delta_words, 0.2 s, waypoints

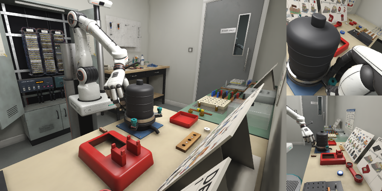R -94 274 742, 24 97 -7, -32 1 -95, 18, tips 23 47 176, 34 85 178, 9 86 177, -14 57 87, -30 57 78. Base. Camera 361, 0 29 96, 100 -1 0

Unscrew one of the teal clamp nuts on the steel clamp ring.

R up 1 away 1 cw 4 open 5t500497500i500503500m500503500r500500503l500500502 B500500500
